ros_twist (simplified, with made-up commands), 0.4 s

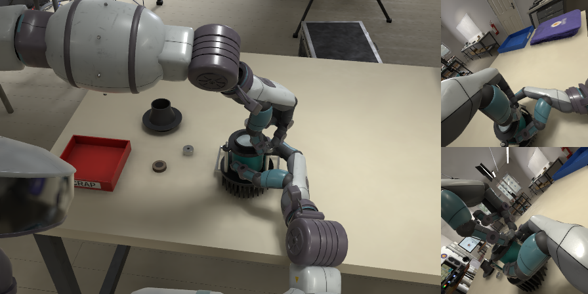R 690 -247 71, 56 81 -17, 82 -57 3, 58, tips 27 19 153, 32 97 155, 7 97 155. L 670 -279 135, 0 0 -100, -66 76 0, 6, tips 22 -39 153, 24 -76 154, 8 -55 80. Base. Camera -39 -234 746, 75 5 -66, 7 -100 0

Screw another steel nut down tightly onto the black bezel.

right_twist: {linear: {x: 0.000, y: 0.000, z: 0.000}, angular: {x: 0.00, y: 0.00, z: 0.00}}
right_gripper: {position: 0.043}
right_thumb: {thumb_x: 0.000, thumb_y: 0.000, thumb_z: 0.000}
right_index: {index_x: 0.000, index_y: 0.000, index_z: 0.000}
right_middle: {middle_x: 0.000, middle_y: 0.000, middle_z: 0.000}
left_twist: {linear: {x: 0.001, y: 0.001, z: 0.003}, angular: {x: 0.00, y: 0.00, z: 0.00}}
left_gripper: {position: 0.007}
left_thumb: {thumb_x: 0.000, thumb_y: 0.053, thumb_z: 0.015}
left_index: {index_x: -0.007, index_y: -0.049, index_z: 0.018}
left_middle: {middle_x: 0.000, middle_y: -0.001, middle_z: 0.000}
cmd_vel: {linear: {x: 0.000, y: 0.000}, angular: {z: 0.000}}
